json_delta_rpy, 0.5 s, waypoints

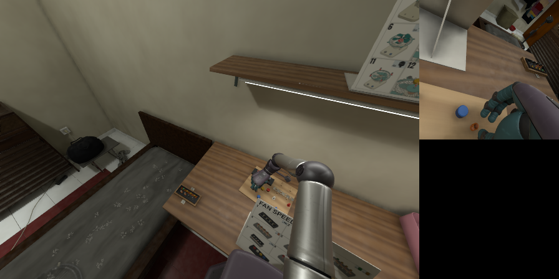R 544 167 55, 0 0 -100, -86 52 0, 17, tips 15 31 124, 24 62 126, 6 63 125, -10 40 66, -22 39 59. Base. Camera 14 198 895, 62 38 -69, 52 -85 0

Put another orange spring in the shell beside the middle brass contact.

{"arm": {"position": {"x": -1.5, "y": -4.5, "z": -30.3}, "rotation": {"roll": 0.1, "pitch": 0.0, "yaw": -0.1}, "thumb": {"thumb_x": 0.1, "thumb_y": -0.2, "thumb_z": 0.0}, "index": {"index_x": 0.0, "index_y": 0.1, "index_z": 0.0}, "middle": {"middle_x": 0.3, "middle_y": -0.4, "middle_z": 0.0}, "ring": {"ring_x": -0.1, "ring_y": 0.1, "ring_z": -0.1}, "little": {"little_x": 0.2, "little_y": 0.0, "little_z": 0.0}}}
